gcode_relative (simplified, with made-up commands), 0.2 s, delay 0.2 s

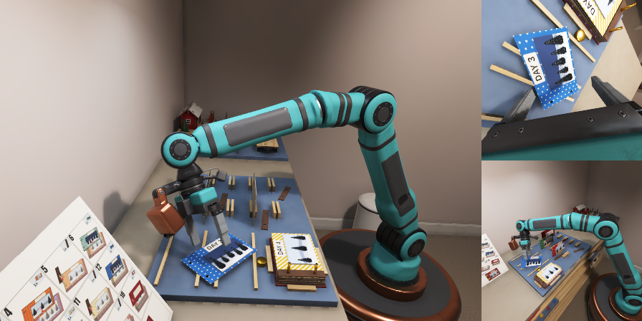R 375 -741 77, 35 33 -88, 65 59 48, 110. Base. Camera 970 -741 532, -92 10 -38, 9 99 5

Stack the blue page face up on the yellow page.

G91 G1 X4.9 Y0.3 Z-3.0 A-5.7 B5.6 C-0.3 S109.9
